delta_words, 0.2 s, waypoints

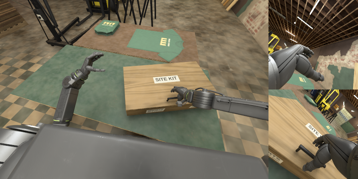R 256 505 261, 0 100 4, -12 -4 99, 72, tips 12 -3 104, 17 82 106, 3 82 105, -10 81 102, -23 81 89. L -171 325 372, 99 0 12, 9 64 -76, 70, tips 13 2 105, 18 -81 105, 3 -80 106, -11 -81 102, -23 -82 89. Base. Head 8 58. Camera 676, 0 85 53, 100 0 0

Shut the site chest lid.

R right 2 up 32 away 4 tipnear 1 open 8t500492499i500507499m500508500r500507500l499507496 L right 0 tipaway 0t500500500i500500500m500500500r500500500l499500500 B500500500
